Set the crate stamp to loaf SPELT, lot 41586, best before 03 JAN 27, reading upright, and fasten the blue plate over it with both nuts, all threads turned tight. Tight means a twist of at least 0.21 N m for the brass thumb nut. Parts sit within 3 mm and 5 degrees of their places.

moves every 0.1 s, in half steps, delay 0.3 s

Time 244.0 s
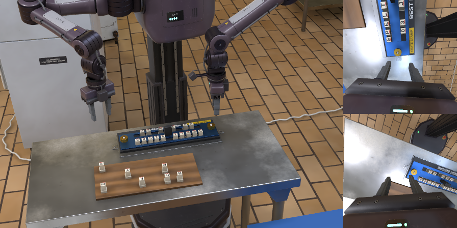C534 R426746612500600500581500559050e371657656 L532755636500600500498500600050e590646650

L514492509
hold
hold
hold
hold
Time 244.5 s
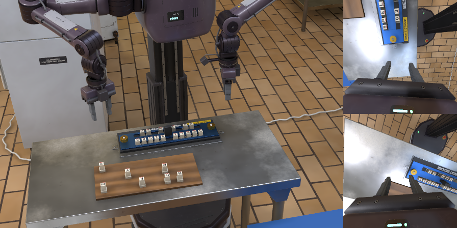C534 R426745612500600500581500559050e371657656 L541745641500600500498500600050e601637661

L502498505
hold
hold
hold
hold
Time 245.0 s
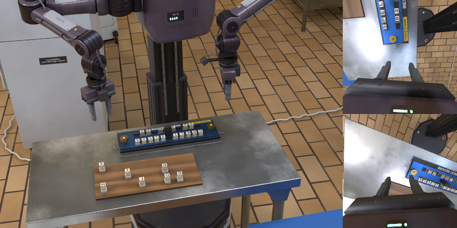C534 R426745612500600500581500559050e371657656 L541745641500600500498500600050e601637661

hold
hold
hold
hold
hold
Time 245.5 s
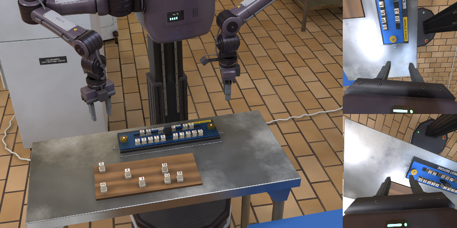C534 R426745612500600500581500559050e371657656 L541745641500600500498500600050e601637661

hold
hold
hold
hold
hold
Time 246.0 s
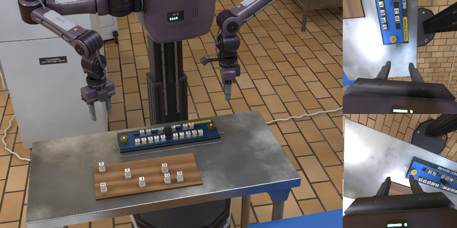C534 R426745612500600500581500559050e371657656 L541745641500600500498500600050e601637661

done
